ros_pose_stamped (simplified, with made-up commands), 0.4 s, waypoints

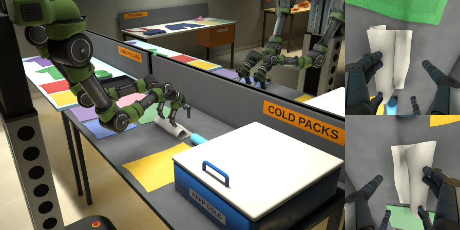R 666 -68 881, 18 0 -98, -98 -1 -18, 85, tips 0 -52 145, 12 50 147, -12 50 147. L 672 61 880, 18 0 -98, 98 1 18, 85, tips 0 52 145, 12 -50 146, -12 -50 147. Base. Camera -240 -1343 1644, 50 75 -42, 82 -57 -4
right_pose: {position: {x: 0.6664, y: -0.0683, z: 0.8813}, orientation: {x: -0.707, y: 0.702, z: -0.062, w: 0.063}}
right_gripper: {position: 0.0851}
right_thumb: {thumb_x: 0.0000, thumb_y: -0.0517, thumb_z: 0.1453}
right_index: {index_x: 0.0115, index_y: 0.0505, index_z: 0.1471}
right_middle: {middle_x: -0.0115, middle_y: 0.0505, middle_z: 0.1468}
left_pose: {position: {x: 0.6720, y: 0.0611, z: 0.8803}, orientation: {x: 0.702, y: 0.706, z: 0.063, w: 0.061}}
left_gripper: {position: 0.0847}
left_thumb: {thumb_x: 0.0000, thumb_y: 0.0516, thumb_z: 0.1452}
left_index: {index_x: 0.0115, index_y: -0.0503, index_z: 0.1464}
left_middle: {middle_x: -0.0115, middle_y: -0.0502, middle_z: 0.1465}
base: {forward: 0.0000, left: 0.0000, turn_left: 0.000}

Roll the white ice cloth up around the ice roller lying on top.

right_pose: {position: {x: 0.6663, y: -0.0684, z: 0.8796}, orientation: {x: -0.707, y: 0.702, z: -0.059, w: 0.062}}
right_gripper: {position: 0.0842}
right_thumb: {thumb_x: 0.0000, thumb_y: -0.0521, thumb_z: 0.1454}
right_index: {index_x: 0.0115, index_y: 0.0494, index_z: 0.1471}
right_middle: {middle_x: -0.0115, middle_y: 0.0500, middle_z: 0.1467}
left_pose: {position: {x: 0.6716, y: 0.0612, z: 0.8793}, orientation: {x: 0.703, y: 0.707, z: 0.062, w: 0.058}}
left_gripper: {position: 0.0850}
left_thumb: {thumb_x: 0.0000, thumb_y: 0.0518, thumb_z: 0.1452}
left_index: {index_x: 0.0115, index_y: -0.0507, index_z: 0.1464}
left_middle: {middle_x: -0.0115, middle_y: -0.0500, middle_z: 0.1466}
base: {forward: -0.0002, left: 0.0002, turn_left: 0.000}
